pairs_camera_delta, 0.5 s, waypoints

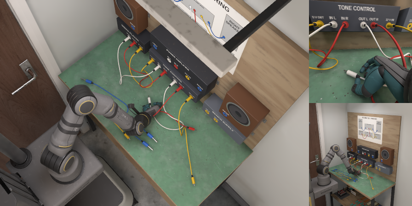R -16 6 1725, -18 -33 93, 97 -23 10, 10, tips 14 24 90, 15 55 92, 5 37 62. Base. Camera 1593, 0 -39 -92

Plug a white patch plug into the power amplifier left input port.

position x=+0 y=+1 z=+3 rotation rx=-0.1 ry=+0.0 rz=+0.0 grip=-6 thumb thumb_x=+0 thumb_y=+4 thumb_z=+0 index index_x=+0 index_y=-5 index_z=+0 middle middle_x=+0 middle_y=+0 middle_z=+0 | base forward=+0 left=+0 turn_left=+0.0
